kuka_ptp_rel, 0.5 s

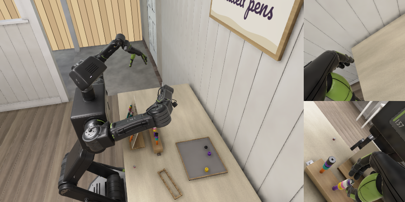R joints 106 5 -108 82 -43 100 50, 360 -11 155, -1 0 -100, -93 -36 1, 21, tips 15 29 124, 24 64 125, 7 65 125, -10 40 65, -21 39 59. L joints 90 93 -44 117 -88 99 -151, 339 432 347, 0 0 -100, -99 -10 0, 96, tips 15 12 123, 21 -106 124, 4 -106 125, -13 -107 122, -28 -104 102. Torso joints 415. Base. Camera 205 -893 1035, 13 78 -62, 98 -20 -5

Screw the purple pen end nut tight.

R: PTP_REL {A1 0.47, A2 -5.62, A3 4.11, A4 12.19, A5 -24.66, A6 10.29, A7 -39.13}
L: PTP_REL {A1 -0.16, A2 0.13, A3 -0.19, A4 0.28, A5 -0.06, A6 -0.34, A7 0.16}
SET_torso({t1 1.7})
